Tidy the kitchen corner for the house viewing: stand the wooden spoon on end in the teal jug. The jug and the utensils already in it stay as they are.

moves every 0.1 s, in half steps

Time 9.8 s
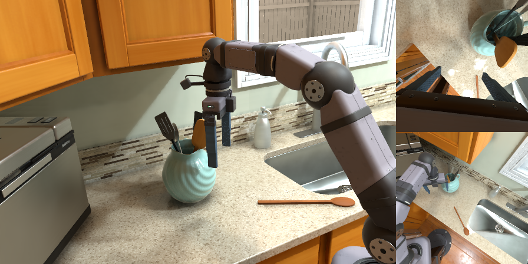C522 R509602458500600500533500595128e558542401

hold
R516506501494514501500
R541518501484536503500
R565526507477554505500
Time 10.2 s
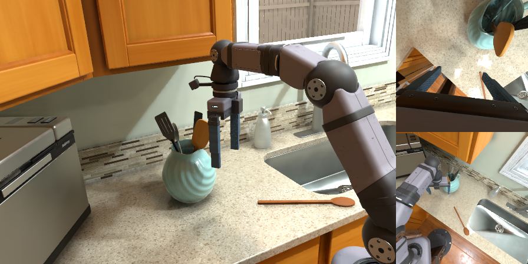C522 R515605458497600492549508587128e560542402

R577530508473566506486
R584532509471570506500
R588534508471570506489
R592534511470570504500
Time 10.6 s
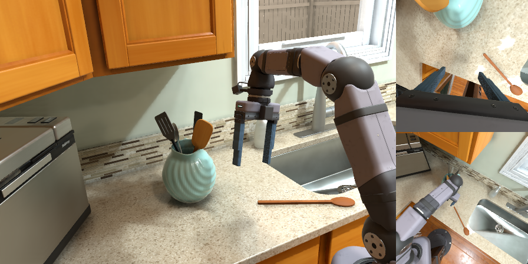C522 R534612461483595475585527546103e569541406

R593536513470572504488
R593538513469572507500
R591538513469572507488
R589538516470570504500
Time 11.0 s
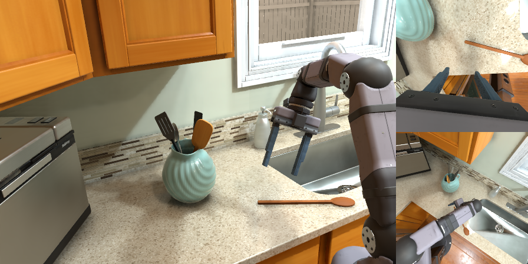C522 R554620464462587468593535486079e581543412

R588540518470572504488
R583540517470572504500
R579542518471570506491
R574544519471572506500
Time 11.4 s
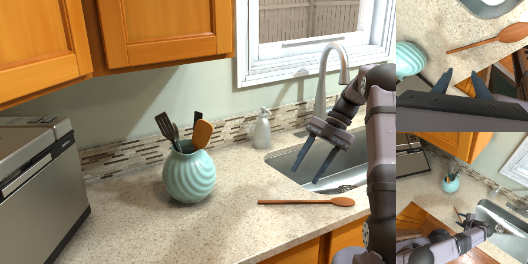C522 R572630468442577475568529432058e594548417

R567546518470572504500
R559548516470570504500
R552550515470570504500
R542548516474564503500
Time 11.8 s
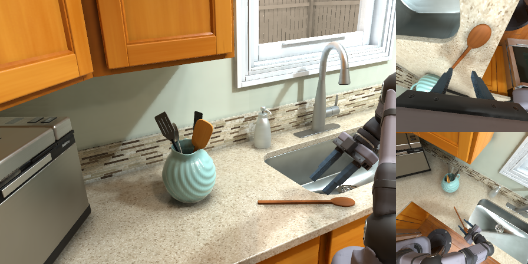C522 R585640472430571493521511403058e605552418

R534550513478556505497
R522546510484540503497
R513540505490524500500
R509528502496512499500
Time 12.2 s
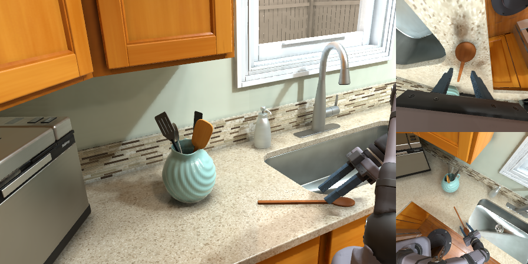C522 R590650474428569505493500400055e611554418

hold
hold
R498500500500498500491
R498502500
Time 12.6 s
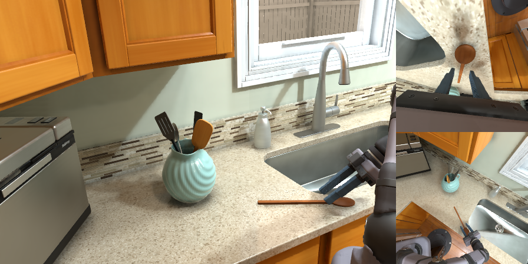C522 R590650474428569505493500400046e611555418

R500508502
R500510502
R500510502500500498490
R500512500
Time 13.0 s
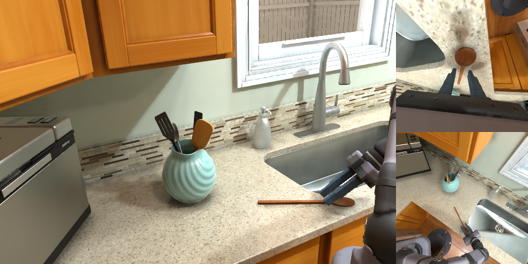C522 R590653474429570505494500400036e611556419

R500512500500500500500
R500512500
R500512500
R500510500
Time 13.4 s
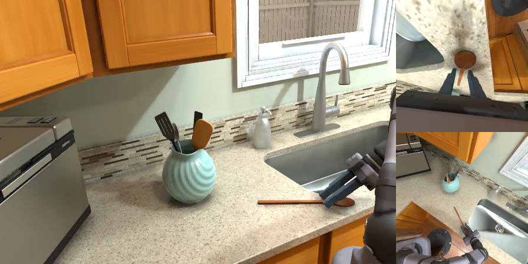C522 R590654474428569505493500400036e612557420

R500500500
hold
hold
hold
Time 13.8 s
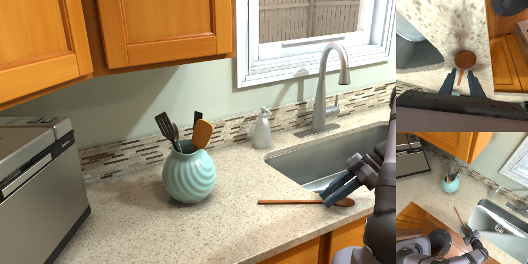C522 R590654474428570505493500400036e612557420

hold
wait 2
R500500500500500500464
hold
hold
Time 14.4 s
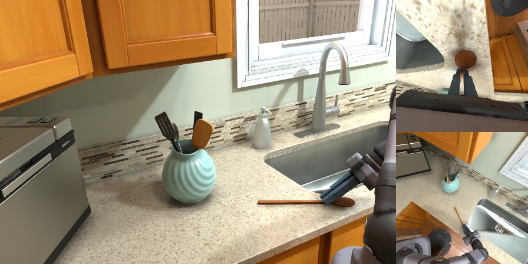C522 R590654474428570505494500400010e612557420

hold
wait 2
R494474501505498495500
R486444503512494487500
R476422503517492482500
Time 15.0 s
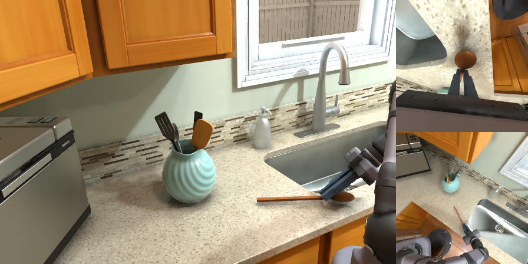C522 R589648474432573506496505400010e608552416

R468410503518492480500
R459400501519490475500
R451396498521488475500
R441396494522488477500
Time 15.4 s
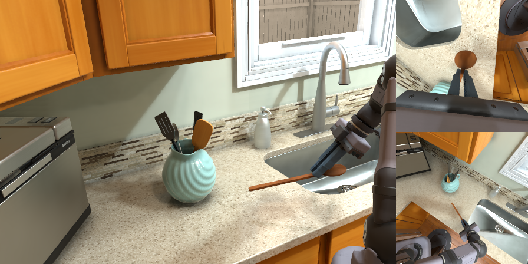C522 R580627475445582514505520402010e594537400

R438398495522490477500
R435402493520490479500
R430402490520490479500
R426404489520490479500
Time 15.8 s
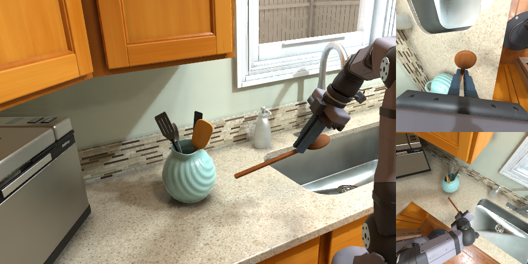C522 R565605473459588525517534408010e584531381

R424406490520490479500
R422410490520490479500
R420412490518492480500
R416414489520492479500
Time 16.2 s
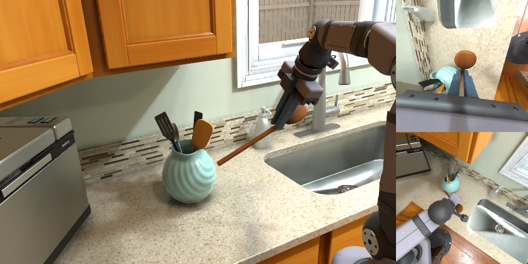C522 R548585470472589536530544415010e583531371

R412416490522490479500
R408420491522488477500
R407424493521488475500
R402430500525488474500
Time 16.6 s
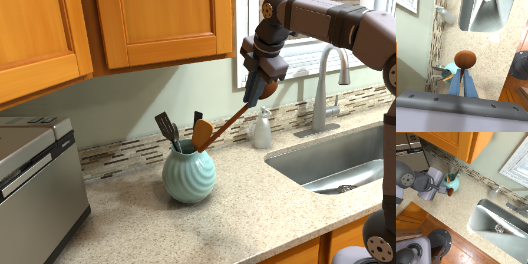C522 R528566468486586549545550426010e580531375

R401438505529486471500
R402452513532486467500
R408466520532486467500
R424484526528486469500
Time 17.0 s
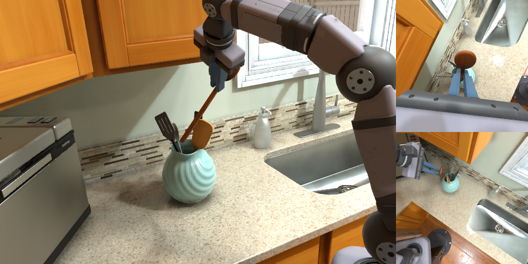C522 R507555470499574567564552443010e564534384

R446498526525488474500
R473502518515492485500
hold
hold
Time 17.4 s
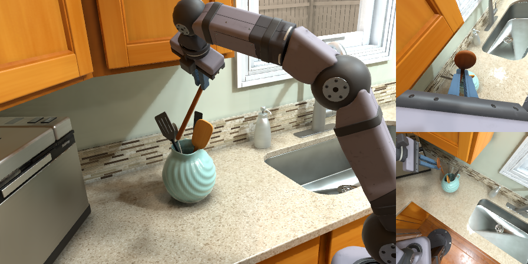C522 R500555473504566575573549453010e558537385

hold
hold
hold
R496514517505498493500
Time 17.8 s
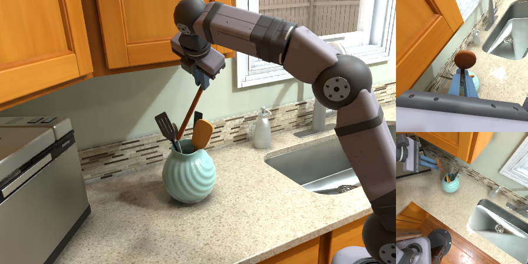C522 R500555474504566575574549453010e558537385

R491530533509494486500
R480546533508488480500
R472554524505480474500
R466560515500474473500
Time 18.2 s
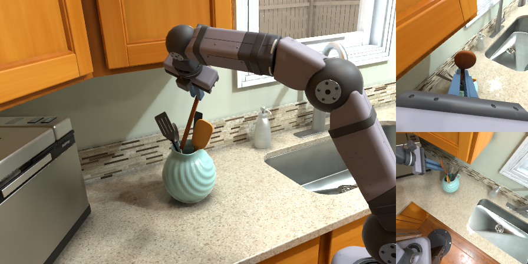C522 R495565480506561579586537465010e555538387

R464564514495470475500
R465566520489472478500
R469566525486474483500
R472568522488476484500
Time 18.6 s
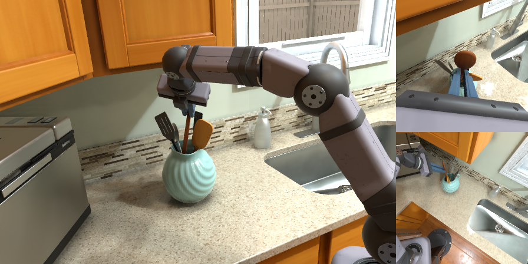C522 R487580485500567575596520482010e551541391

R475570518493480485500
R477568509497486488500
R478566503502490491500
R483558497507492492500
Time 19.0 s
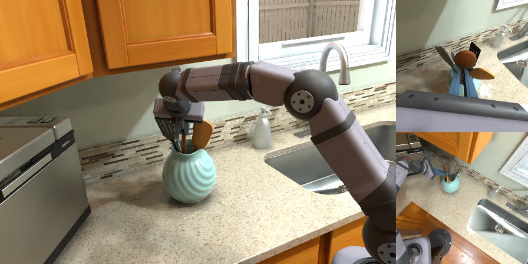C522 R483595487499567574599511491010e548544393

R487550497507494492500
R489542498507496494500
R492532500505498497500
R496516499
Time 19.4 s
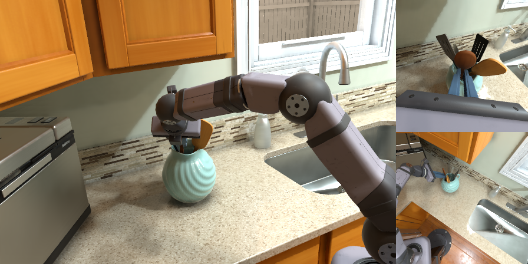C522 R480603486499563577600508494010e545545393

hold
hold
hold
R500502500500502500529
hold
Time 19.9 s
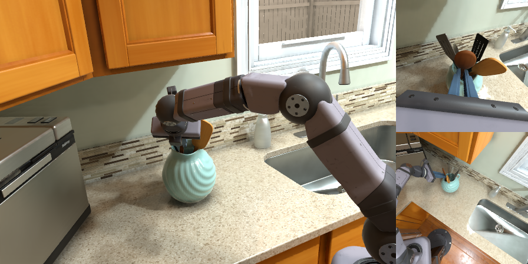C522 R480603486500563578599508494012e545545393

hold
hold
R502498498
R501492484
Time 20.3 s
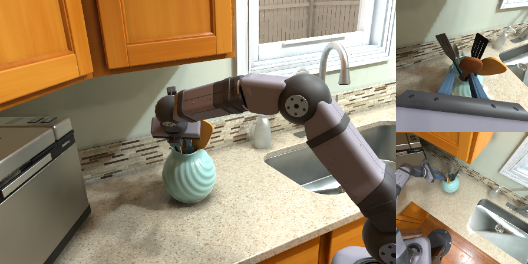C522 R481604486500563578599508494039e545545393

R497484468
R496478454
R499474445500500500504
R498470435
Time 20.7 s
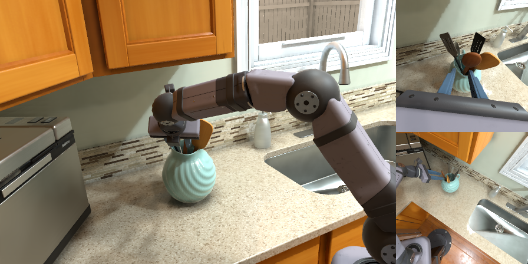C522 R480599477499563578599508494043e548542388

R499468429500500498522
R498466423
R496466425498500500519
R498468433
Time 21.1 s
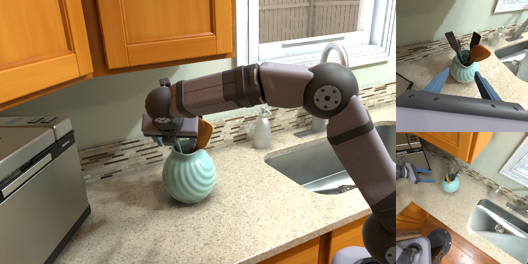C522 R480592460499563577600508494085e552538381

R498472443
R499486465
hold
hold
